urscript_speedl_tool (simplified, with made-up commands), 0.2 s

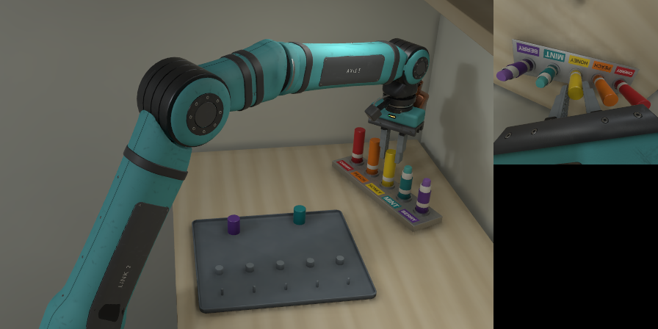R 327 722 1268, 0 100 0, -80 0 60, 26. Camera 823, 0 51 86, 100 0 0

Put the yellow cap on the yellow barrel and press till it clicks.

speedl(in_tool([0.000, 0.000, -0.004, 0.00, 0.00, 0.00]), a=5)
rq_move(254)
